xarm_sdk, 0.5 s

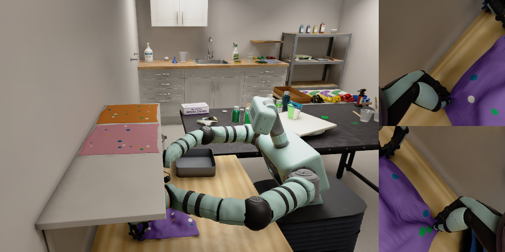R 758 46 794, -3 0 -100, 100 7 -3, 0, tips 13 33 106, 18 45 106, 3 41 107. L 771 248 793, 3 0 -100, -100 5 -3, 0, tips 13 -31 104, 19 -42 105, 2 -41 105. Base. Camera 673 964 1504, -11 -92 -38, -99 11 0
right.set_servo_cartesian([757.6, 45.9, 793.7, -178.2, -0.3, 93.9])
right.set_gripper_position(0)
right.move_thumb(13.2, 32.6, 105.9)
right.move_index(18.3, 45.4, 106.4)
right.move_middle(2.8, 41.3, 106.7)
left.set_servo_cartesian([770.8, 248.3, 792.7, -178.0, 0.0, -92.9])
left.set_gripper_position(0)
left.move_thumb(12.6, -31.0, 104.1)
left.move_index(18.9, -42.2, 105.5)
left.move_middle(2.2, -41.0, 105.5)
base.move(0.0, 0.0, 0.0)

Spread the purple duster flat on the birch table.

right.set_servo_cartesian([757.8, 45.9, 791.0, -178.1, -0.3, 93.9])
right.move_thumb(15.2, 58.5, 94.8)
right.move_index(16.5, 28.4, 99.0)
right.move_middle(4.0, 32.3, 101.4)
left.set_servo_cartesian([771.0, 248.6, 789.8, -178.0, 0.0, -92.9])
left.move_thumb(14.7, -51.2, 95.5)
left.move_index(15.6, -26.5, 97.6)
left.move_middle(3.9, -33.4, 101.2)
